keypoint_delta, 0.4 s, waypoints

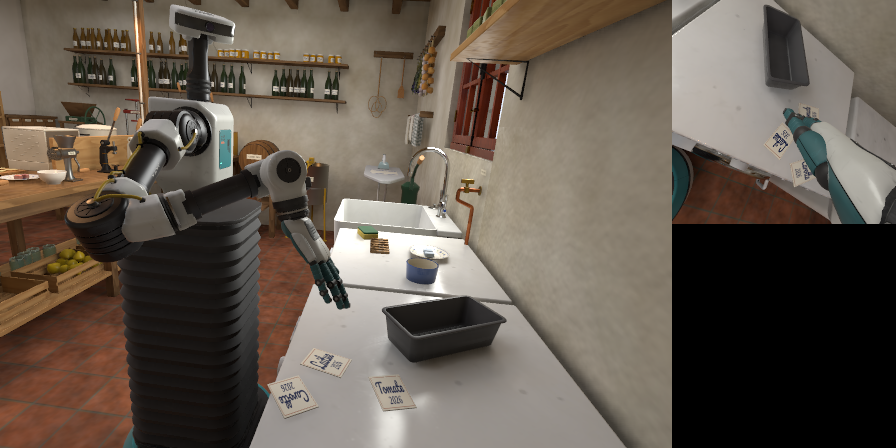R -57 310 666, -34 94 5, 91 34 -24, 28, tips 55 104 75, 26 141 100, 4 153 102, -17 145 98, -39 121 88. Camera 452, 2 26 96, 100 -7 0

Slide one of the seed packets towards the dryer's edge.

R502626491591534486594494456t500500500i500503496m500500500r500500500l500502497
